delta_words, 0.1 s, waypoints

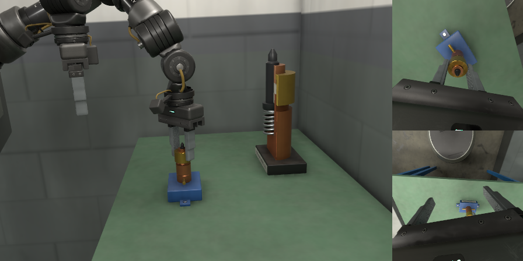R -244 145 730, 0 100 0, -32 0 95, 110. L -46 294 818, 0 100 0, -70 0 71, 39. Base. Camera 1246, -1 28 96, 100 5 0

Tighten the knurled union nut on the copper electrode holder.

R up 1 near 1 L left 1 up 1 near 1 ccw 15 open 7 B500500500
